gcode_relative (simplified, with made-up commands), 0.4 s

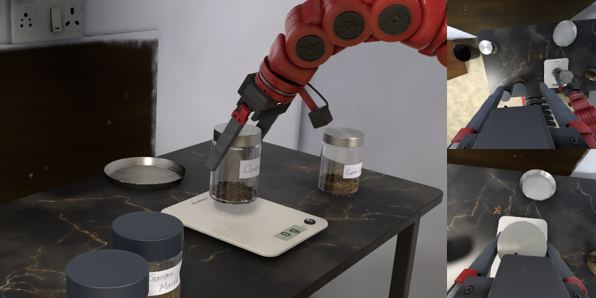R 629 -68 856, 50 0 -86, 0 -100 0, 73. L 696 172 1147, 0 0 -100, 0 -100 0, 80. Camera 39 737 1180, 57 -76 -30, -79 -61 6

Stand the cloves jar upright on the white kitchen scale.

T1 G91 G1 X0.3 Y-1.8 Z-2.9 A0.0 B0.0 C0.0 S56.0
T2 G91 G1 X0.0 Y-0.5 Z0.1
